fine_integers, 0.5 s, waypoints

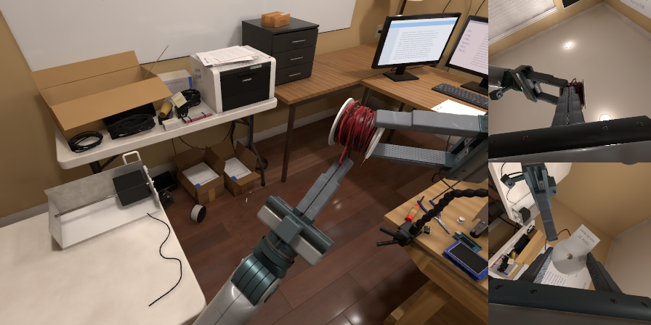R 521 -94 519, 7 100 -5, -41 7 91, 73. L 515 -57 460, 53 -45 72, 51 85 15, 1. Head 14 39. Camera 138 20 747, 75 19 -63, 25 -97 0
52112,-9365,51932,-3669,20217,18972,7337,51463,-5741,45999,3434,6941,-4594,56,2488,6823

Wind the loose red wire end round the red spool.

52014,-9448,52152,-3352,20313,19420,6360,51091,-5697,46321,3518,6785,-4670,0,2481,6823
